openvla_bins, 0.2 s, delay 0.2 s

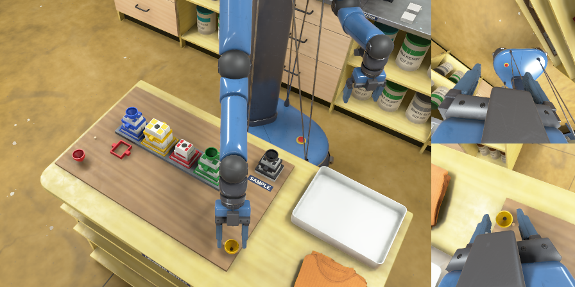R 45 277 1190, -1 94 34, -100 -1 1, 58. L 502 -160 1472, 1 60 80, -100 6 -4, 94. Base. Camera 1188, 0 -60 -80

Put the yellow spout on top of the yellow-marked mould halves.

128 133 135 128 128 128 159 128 128 128 128 128 128 255 128 128 128
